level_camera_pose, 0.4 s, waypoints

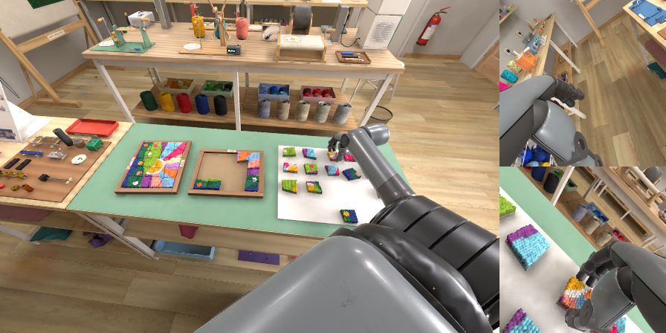R 372 602 570, 0 100 0, -10 0 99, 43, tips 17 16 123, 26 75 124, 6 76 124, -13 40 66. L -633 323 46, 0 100 -1, 99 0 15, 96, tips 17 13 122, 29 -106 123, 6 -107 125, -18 -107 121. Base. Head -31 50. Camera 632, 0 77 64, 100 0 0
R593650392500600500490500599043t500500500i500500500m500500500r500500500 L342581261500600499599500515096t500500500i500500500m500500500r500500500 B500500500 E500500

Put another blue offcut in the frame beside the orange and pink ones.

R593647392500600500491500600028t501511498i500494499m500495499r500500495 L342581262
